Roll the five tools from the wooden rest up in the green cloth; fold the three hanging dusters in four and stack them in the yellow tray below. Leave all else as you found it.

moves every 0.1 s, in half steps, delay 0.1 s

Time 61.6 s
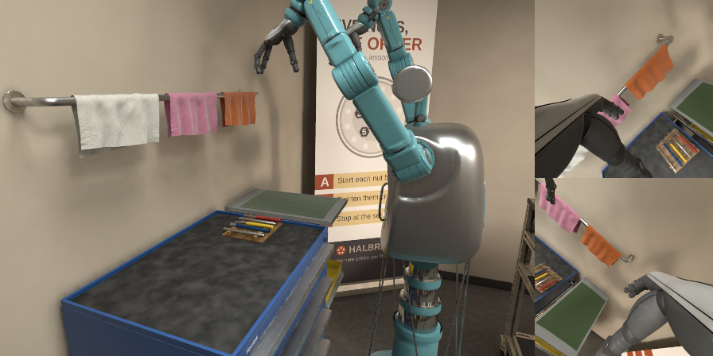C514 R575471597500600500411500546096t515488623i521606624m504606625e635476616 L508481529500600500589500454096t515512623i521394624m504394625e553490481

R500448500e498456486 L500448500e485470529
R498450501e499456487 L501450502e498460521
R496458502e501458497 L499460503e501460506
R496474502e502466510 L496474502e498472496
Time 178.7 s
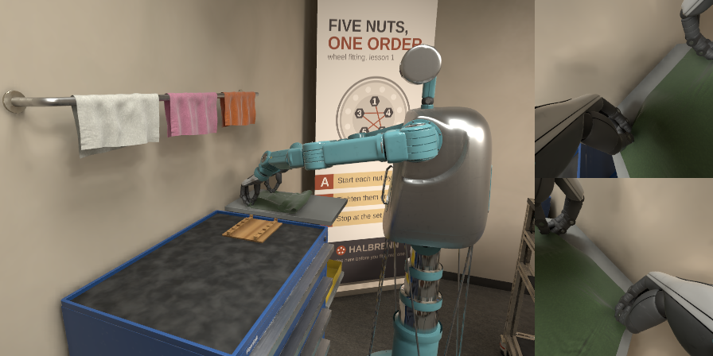C514 R506615652495600501406495533000t516545621i521554624m505556622e604559647 L482614606498600502587503451000t516458623i522446624m505448623e540551532

Rt502516493 L500510500
R502508504m500498500
Ri499485494m500498500 L500508500
R501510502t503515493
Rm500497499
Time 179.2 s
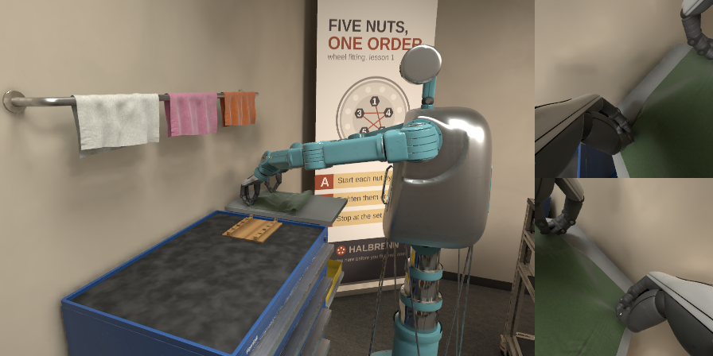C514 R506615652495600501406495533000t514547620i519554624m505553622e604559647 L482614606498600502587503451000t516458623i522446624m505448623e540551532

Ri501484493
R502510504
hold
Rt503515493m500497499
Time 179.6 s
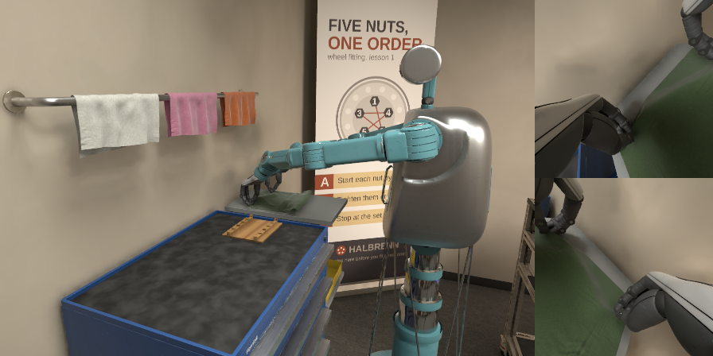C514 R506615652495600501406495534000t515548620i523552624m504553622e604559647 L482614606498600502587502451000t516458623i522446624m505448623e540551532

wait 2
Rt503515493
R498502501t503510495i497490495m500500499
R500504500t501490502i498504500m500513502
R499502498501498497500t501470505i499525502m500526503
R499494498500496496500t501464505i500527502m500530503
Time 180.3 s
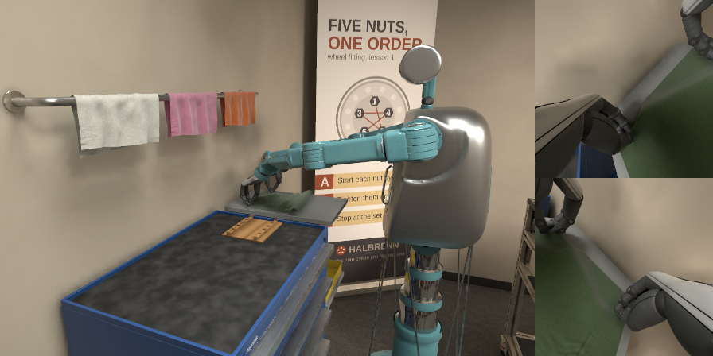C514 R506615652496600501406495533000t515545621i522554624m504559623e604559647 L482614606498600502587502451000t516458623i522446624m505448623e540551532

R497488499498494496500t500467502i499527501m500523501
R496486502499494498500t500475499i499517499m500511500
R496484502501496497500t500490499i499508499
R496486502501498497500t500498500i500503500m500500499
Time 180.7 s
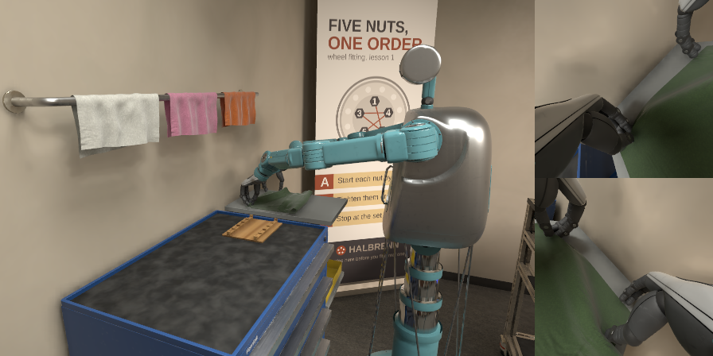C514 R506612652498600501405498530063t515507624i521585625m504586626e603557647 L482614606498600502587502451000t516458623i522446624m505448623e540551532

R497492499499498498500m500499500
R497498499i500499500
Rt500501500
R496500500
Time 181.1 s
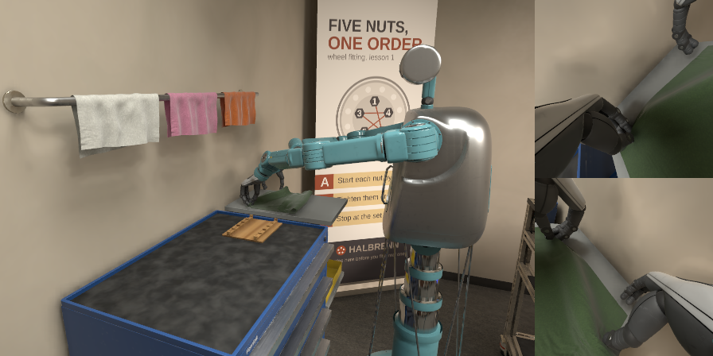C514 R506610651499600501404499529063t515508625i521586625m504585625e602557646 L482614606498600502587502451000t516458623i522446624m505448623e540551532

hold
hold
R497502499
hold
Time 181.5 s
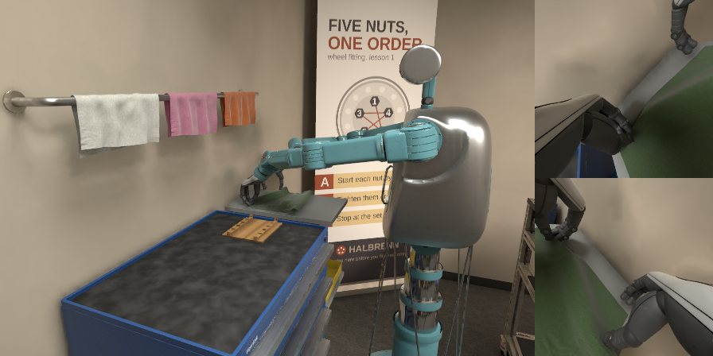C514 R505610651499600501404499529062t515508625i521585625m504585625e602556646 L482614606498600502587502451000t516458623i522446624m505448623e540551532

R497502499
hold
R496500500
hold
hold
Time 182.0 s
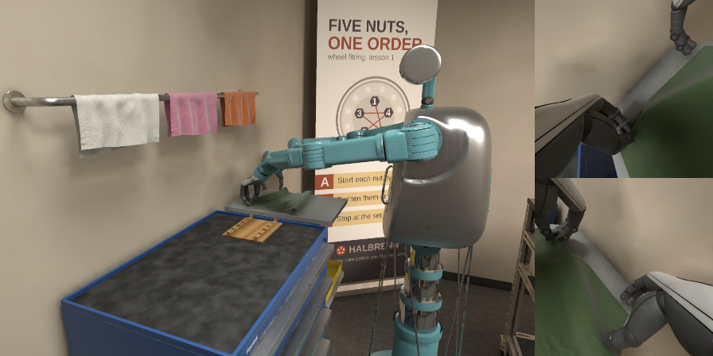C514 R505610651499600501404499529062t515508625i521585625m504585625e601556645 L482614606498600502587502451000t516458623i522446624m505448623e540551532

R497502499
hold
R497504499
R498508501
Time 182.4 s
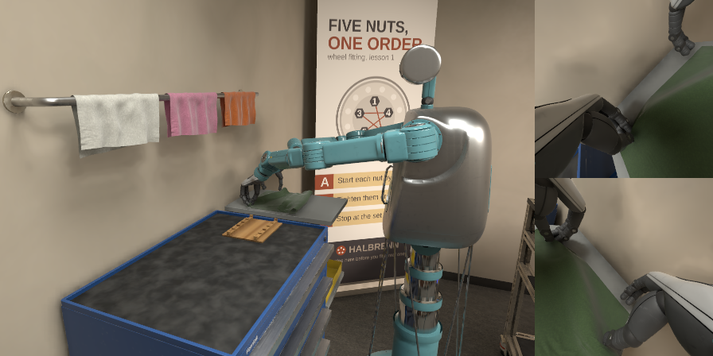C514 R505610651499600501404499529062t515508625i521585625m504585625e601556645 L482614606498600502587502451000t516458623i522446624m505448623e540551532

R498514501
R498516501
R498516501
R498514501
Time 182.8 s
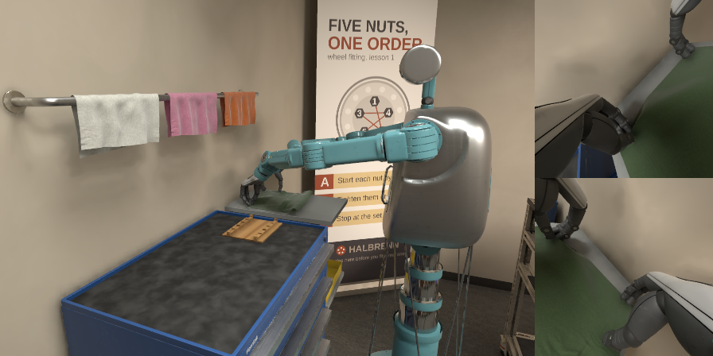C514 R505613651499600501404499529062t515508625i521585625m504585625e600558644 L482614606498600502587502451000t516458623i522446624m505448623e540551532

R498512501
hold
R500506500
hold
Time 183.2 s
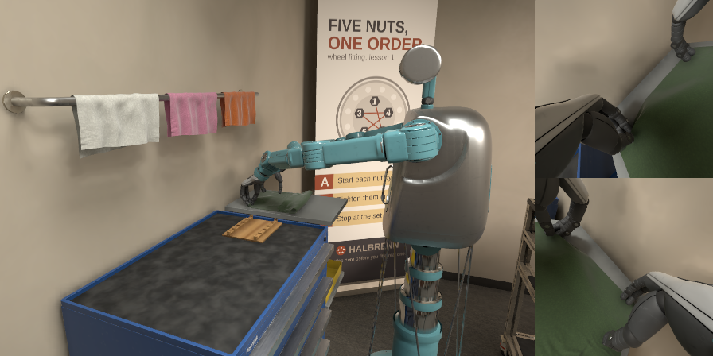C514 R504614651499600501404499529062t515508625i521585625m504585625e600558643 L482614606498600502587502451000t516458623i522446624m505448623e540551532

Rt500501500m500501500
hold
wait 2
R498508501
hold
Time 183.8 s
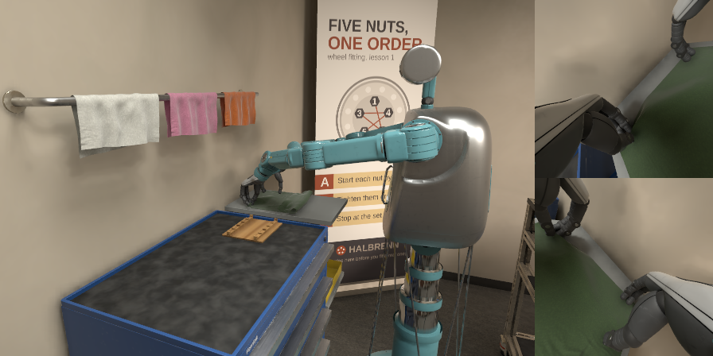C514 R504614651499600501404499529062t515508624i521585625m504586625e600558643 L482614606498600502587502451000t516458623i522446624m505448623e540551532

hold
R501510502t501501500
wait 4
Rt501502500i500499500
Rt501506500i500496500m500498500
R503510501t501513500i500492500m500496500
Rt501522498i500486499m500492499
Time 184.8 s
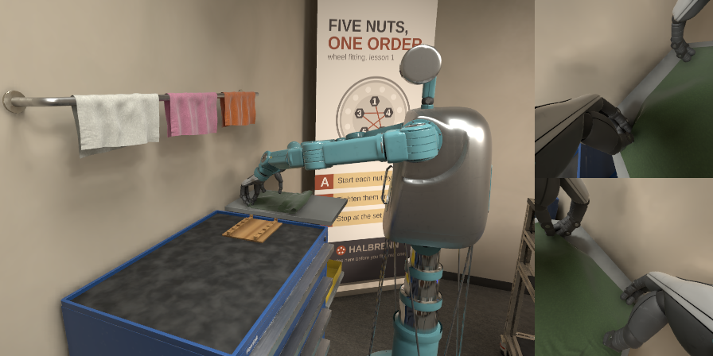C514 R504614651499600501404499529060t515509624i521583625m504585625e600558643 L482614606498600502587503451000t516458623i522446624m505448623e540551532

R503510501t502527496i500484498m500490499
Ri500486498m500490499
R501510502t500512497m500492499
R503510501t499501500i500497500m500494500
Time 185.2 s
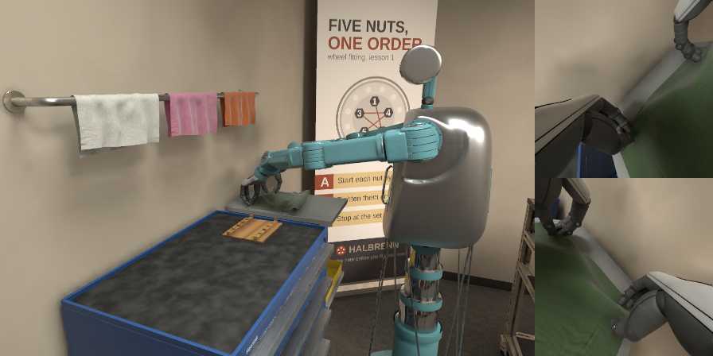C514 R505615651499600501404499529021t517534621i521566624m504574624e601558644 L482614606498600502587502451000t516458623i522446624m505448623e540551532

R504508500t499497502
R504508500t499493502i500504501m500500501
R504510500t499490502i500506501m500502501
Rt499487502i500508501m500503501
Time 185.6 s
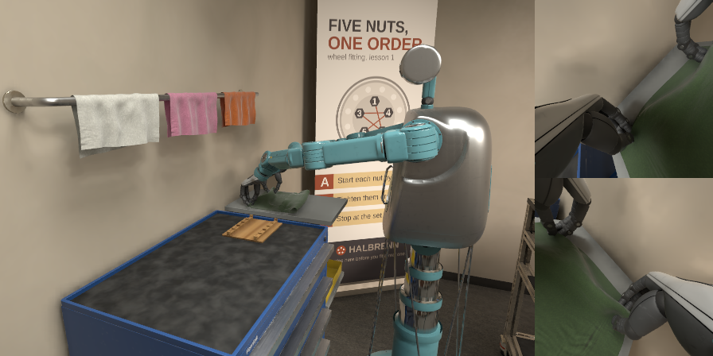C514 R505615650498600501404498529020t516533622i521566624m504570624e602559645 L482614606498600502587502451000t516458623i522446624m505448623e540551532

R504512500t499490502i500504501m500500501
R504512500t500491502i500503501
R504512500t500497502i500499501m500497501
R505512502t501502500i500499500m500499500
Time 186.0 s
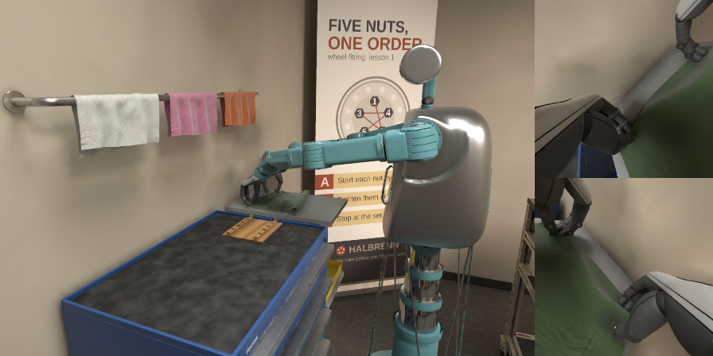C514 R506614650498600501404498529031t515526623i521571625m504571625e602559645 L482614606498600502587502451000t516458623i522446624m505448623e540551532

R507514501t501511498i500493499m500496499
Rt502520494i500487496m500493497
R504512500t502523493i499485496m500492498
Rt502518494i499488497m500493499
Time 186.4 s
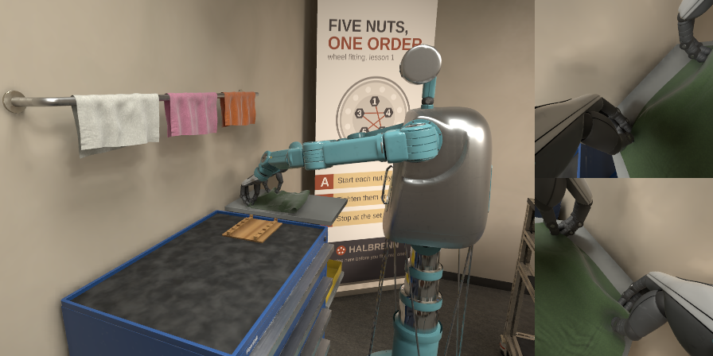C514 R506615650498600501404498528010t516539621i521562623m504565623e603559646 L482614606498600502587503451000t516458623i522446624m505448623e540551532

R504508500i500493498m500495499
Rt501509497i500492498m500496500
R505510502t501510496i500491497m500496499
hold
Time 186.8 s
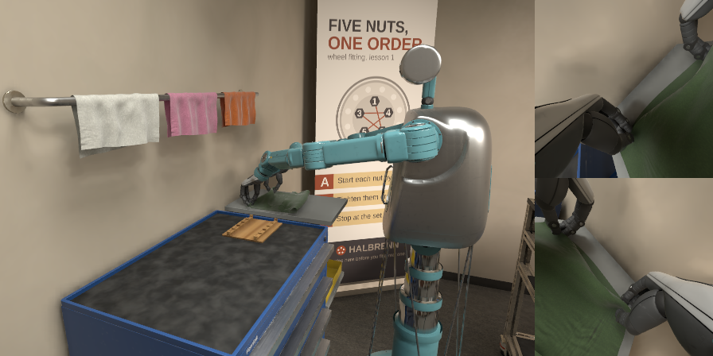C514 R507615650498600501404498529000t517545619i521559623m504560623e603559646 L482614606498600502587502451000t516458623i522446624m505448623e540551532

R504512500t501512495i499489497m500495499
R504512500
Ri499488496
R507514501t502514494i500487496m500496499
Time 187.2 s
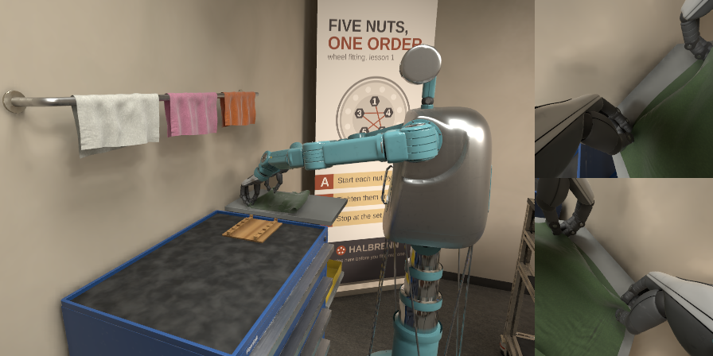C514 R507615650498600501404498528000t516545620i520559623m504557623e604560647 L482614606498600502587502451000t516458623i522446624m505448623e540551532

hold
R507512501m501496499
Rt502515493i499486495m501495498
hold
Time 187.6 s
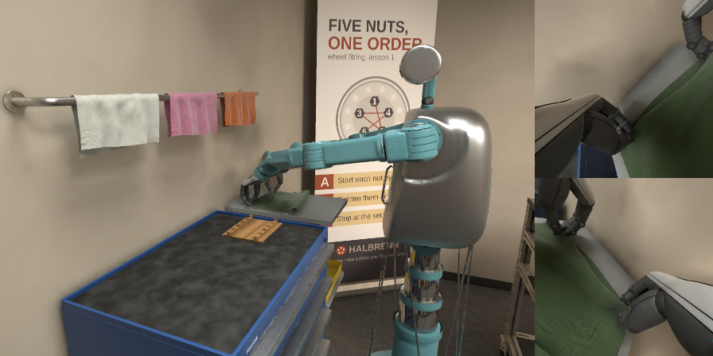C514 R508615650498600501404498529000t517545620i521558624m504557623e604560647 L482614606498600502587502451000t516458623i522446624m505448623e540551532

hold
Rt502516493
hold
R503512503
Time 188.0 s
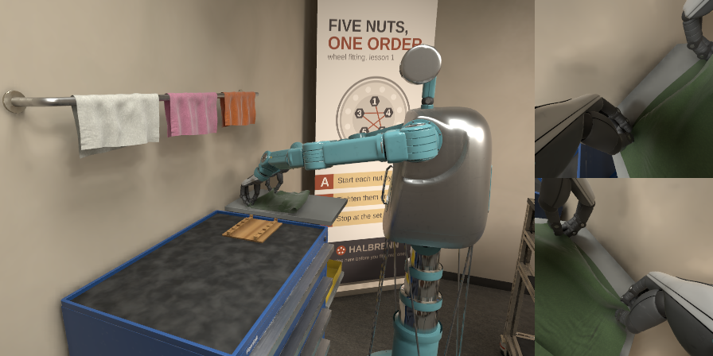C514 R508615649498600501404498528000t516546621i520558624m505556623e604560647 L482614606498600502587503451000t516458623i522446624m505448623e540551532

Ri500485494m500495498
hold
hold
hold
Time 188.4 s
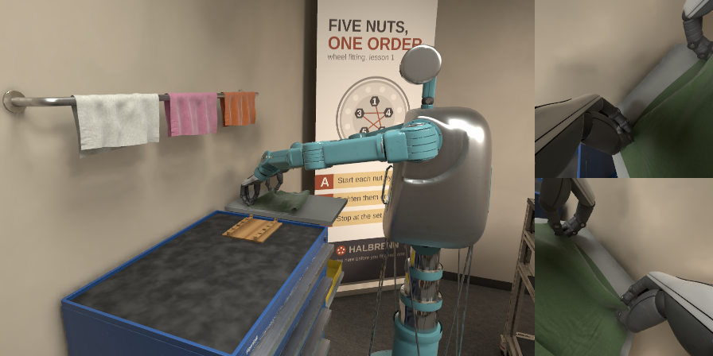C514 R508615649498600501404498528000t516546621i521559624m504556624e604560647 L482614606498600502587502451000t516458623i522446624m505448623e540551532

R503510503 L502506499
R505508502 L502504499
R507504501500502496500 L504500498
R509498500 L505494498497500499500
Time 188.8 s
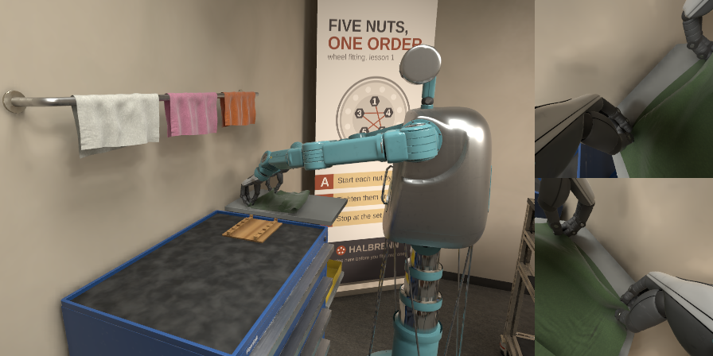C514 R508614649498600501404498529000t517546621i521559624m504556624e605560648 L482614606498600502587502451000t516458623i522446624m505448623e539550531

R509492500498502496500 L507488497
R510486498499504498500t502516492 L510482498499500498500
R511480495499504498500 L511478495498500496500
R513480494 L515476493
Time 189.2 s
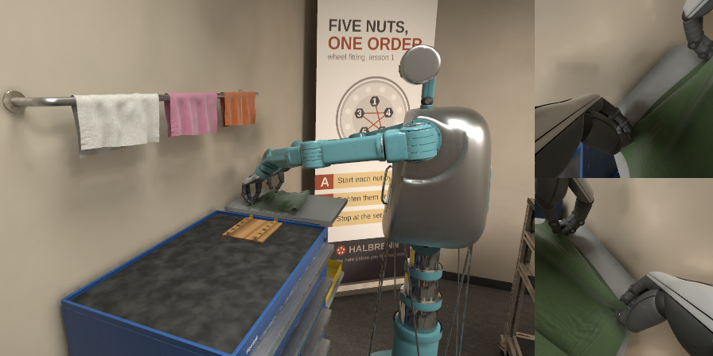C514 R510612649500600500405500531000t517546621i521559624m504556623e606559650 L484612606499600501587501451000t516458623i522446624m505448623e538548529

R515480495499502498500 L518476492
R519480494 L520478491
R521478493 L522476490
R521480493 L524476489
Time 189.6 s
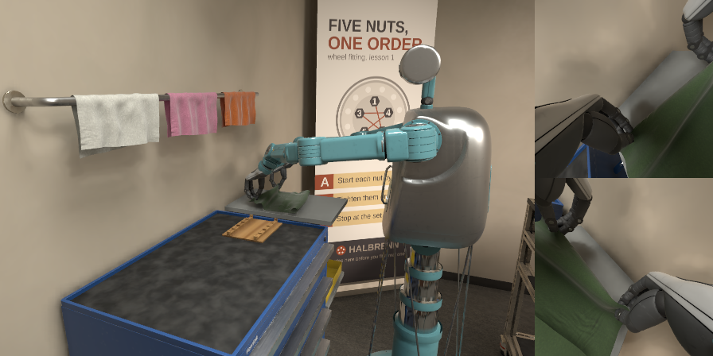C514 R514608648501600500405501532000t517546621i521559624m504556623e609558653 L488606604500600500587500451000t516458623i522446624m505448623e534545523

R520480491 L524476489
R522480490 L526476488
R523480492 L526476488
R523480492 L526476488
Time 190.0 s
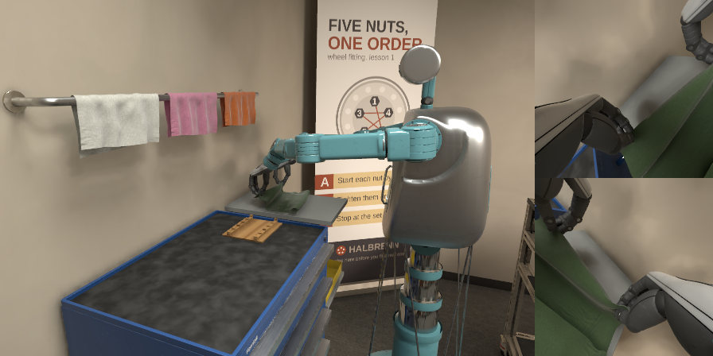C514 R518603646501600500405501532000t517546621i521559624m504556623e612557656 L493601601500600500587500451000t516458623i522446624m505448623e532542518

R523482492 L527478488e492478482
R522486490 L528482485
R524488489 L528488485
R526490488 L531490486
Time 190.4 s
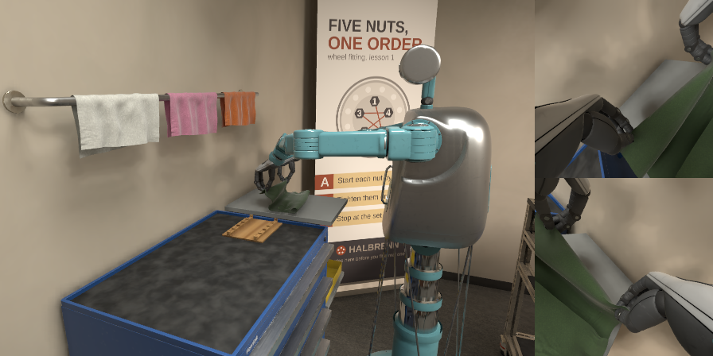C514 R523600644501600500405501532000t517546621i521559624m504556623e616556659 L499597599500600500587500451000t516458623i522446624m505448623e530538514

R528492489 L533492485
R528494489 L533492485
R527496488e517494512 L533492485
R527496488 L533494485
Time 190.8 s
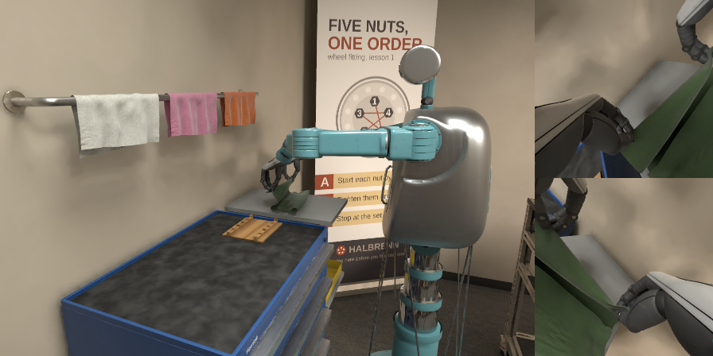C514 R529598641501600500405501532000t517546621i521559624m504556623e620556662 L506595596500600500587500451000t516458623i522446624m505448623e529537510

R527494488 L533494485
R527496488 L533496485
R526498488 L533498485
R524500489 L533502485
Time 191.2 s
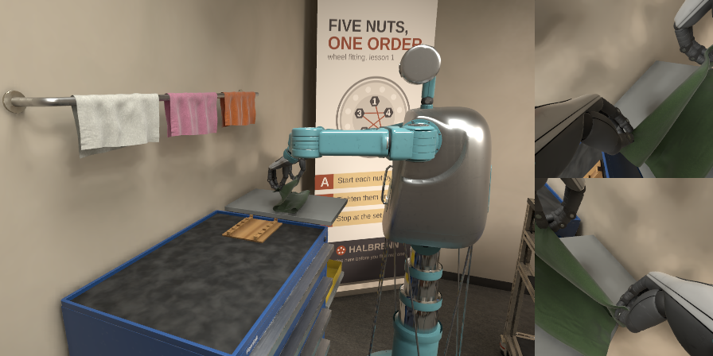C514 R535597638501600500405501532000t517546621i521559624m504556623e623556664 L513594592500600500587500451000t516458623i522446624m505448623e529536507

R524502489 L532504483e499494492
R524506489 L533508485
R524508489 L531512486
R524510489 L531514486
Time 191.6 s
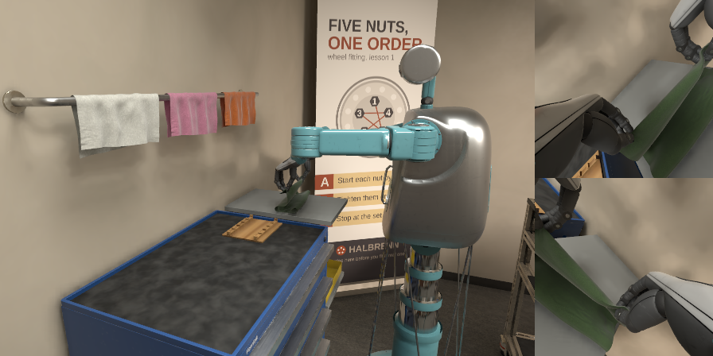C514 R540598636501600500405501532000t517546621i521559624m504556623e626557665 L520595589500600500587500451000t516458623i522446624m505448623e528536505

R524510489 L533514485
R525510491 L533514485
R524512489 L531514486
R524512489 L528514485497500499500
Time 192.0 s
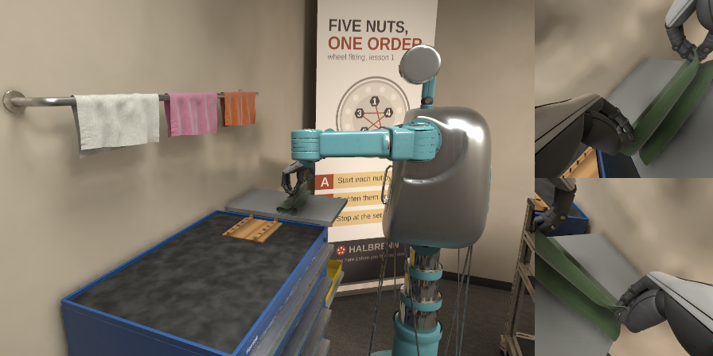C514 R545600634501600500405501532000t517546621i521559624m504556623e629558666 L527598586500600500587500451000t516458623i522446624m505448623e528538504

R520510491 L527514486
R519510494 L527514488
R518512492 L524514489e499502498
R516512493 L520514491
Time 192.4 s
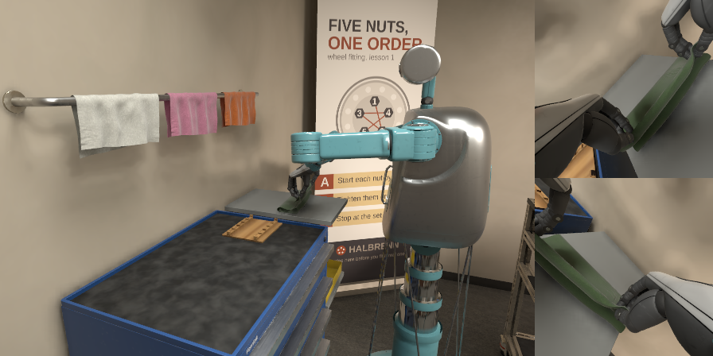C514 R549602632501600500405501532000t517546621i521559624m504556623e632560667 L532601583501600499587499451000t516458623i522446624m505448623e528540503

R515512495 L518514492
R514512496 L518516492
R513512494 L516516491
R511510495 L514514492
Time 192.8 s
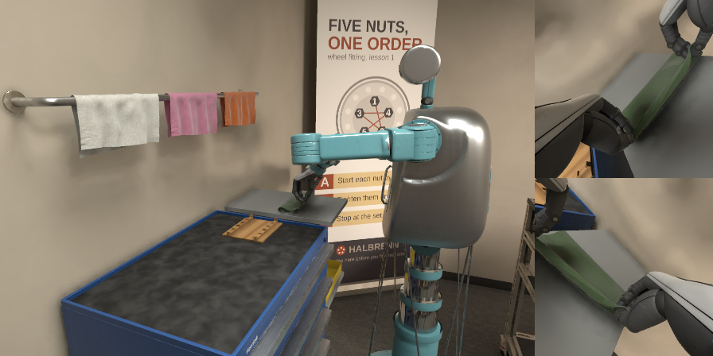C514 R552605630501600500405501532000t517546621i521559624m504556623e634561667 L536604582500600499587499451000t516458623i522446624m505448623e528542504

R509508496e503496503 L512512492
R508508499 L511510495
R506506499 L507506497
L505504498
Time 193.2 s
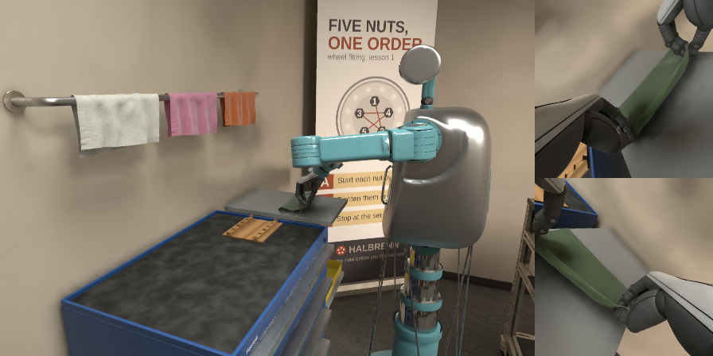C514 R554607630501600500405501532000t517546621i521559624m504556623e635561667 L539606581501600499587499451000t516458623i522446624m505448623e528543504

hold
hold
hold
hold
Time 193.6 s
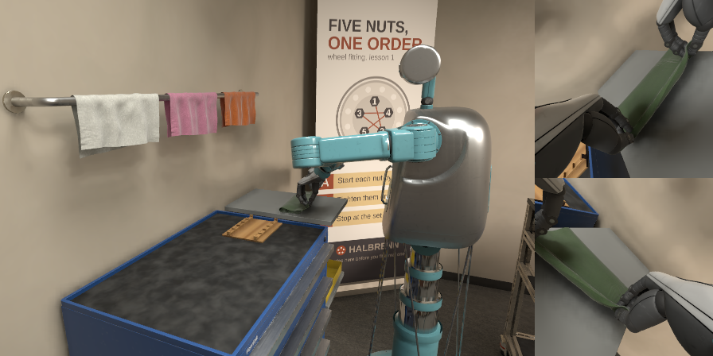C514 R554607629501600500405501532000t517546621i521559624m504556623e635561668 L539607580501600499587499451000t516458623i522446624m505448623e529543504

hold
R502500499 L501502497
R504502498 L501502497501500502500
R505504498502500504500 L504504498502500504500
